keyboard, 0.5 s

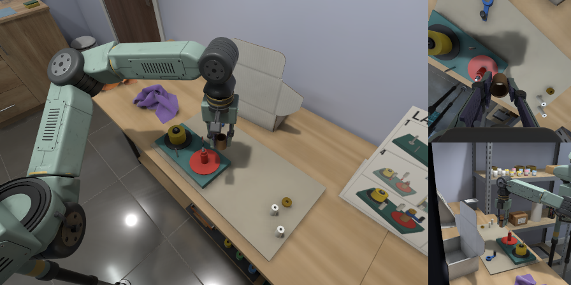R 3 480 402, 1 100 0, 99 -1 -17, 30. Base. Camera 629, -3 77 63, 100 4 0

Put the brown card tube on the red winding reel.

> a47 r7 w2 x6
